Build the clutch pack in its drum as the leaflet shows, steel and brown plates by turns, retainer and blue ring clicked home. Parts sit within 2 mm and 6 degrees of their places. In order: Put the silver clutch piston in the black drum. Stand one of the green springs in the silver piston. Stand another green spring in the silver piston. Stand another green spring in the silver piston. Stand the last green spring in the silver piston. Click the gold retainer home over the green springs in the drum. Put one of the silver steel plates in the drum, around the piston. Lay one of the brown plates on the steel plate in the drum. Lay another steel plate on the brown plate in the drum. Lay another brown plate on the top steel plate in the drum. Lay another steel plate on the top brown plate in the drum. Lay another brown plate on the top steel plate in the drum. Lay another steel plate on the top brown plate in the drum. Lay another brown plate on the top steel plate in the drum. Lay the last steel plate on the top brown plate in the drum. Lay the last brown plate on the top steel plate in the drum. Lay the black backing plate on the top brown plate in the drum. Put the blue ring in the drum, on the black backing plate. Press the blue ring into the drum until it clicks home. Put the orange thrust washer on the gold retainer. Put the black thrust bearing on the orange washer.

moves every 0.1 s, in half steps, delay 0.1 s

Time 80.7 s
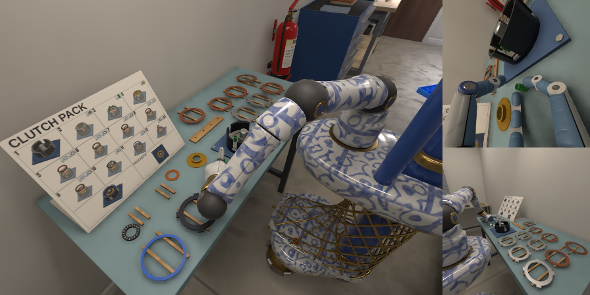C544 R500644385511538592495593463031t500471646i519510646m482511647e547571363

R500498500
R500496500
R500490500
R500484500
R500480502
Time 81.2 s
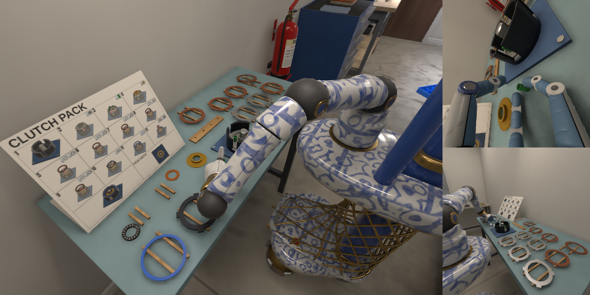C544 R500642385511538592495593463031t500471646i518510647m482511647e547569363

R500484502494496501500
R500490500488492503500
R500492500480488506500
R500494502474486504500
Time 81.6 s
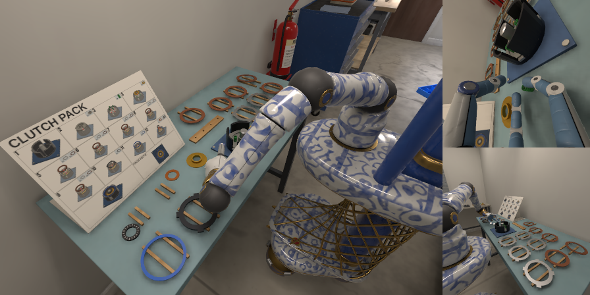C544 R500640385505545589496589455031t500471646i518510647m482511647e549561365

R502492502470484505500
R502492502470484503500
R502492500470484503500
R500492502470484501500
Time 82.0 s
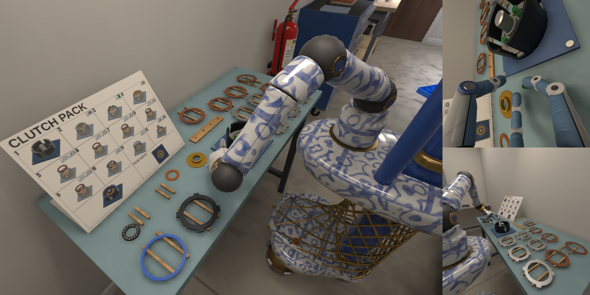C544 R500639385494563578500578437031t500471646i518510647m482511647e554547372

R500490502470484499500
R500490502470484497500
R500492502470484497500
R500492502470484497500
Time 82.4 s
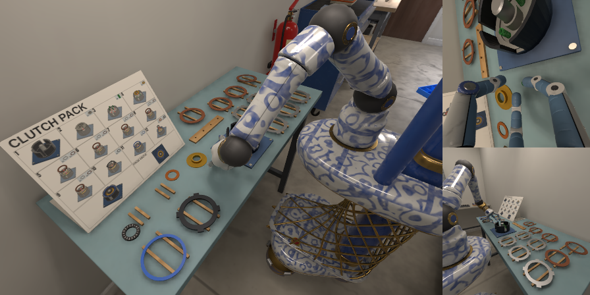C544 R500638385486578561510562423031t500471646i518510647m482511647e559536382

R498492502469484495500
R498494504469484493500
R500494504471484491500
R498494502471484491500
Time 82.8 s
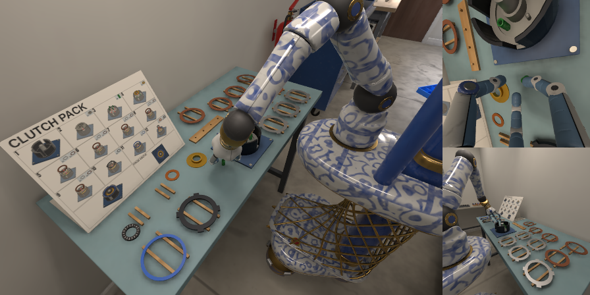C544 R500637385484590541523544413031t500471646i518510647m482511647e562529392

R498494502471484489500
R498496504473484488500
R498494504473484486500
R498496502473484486500
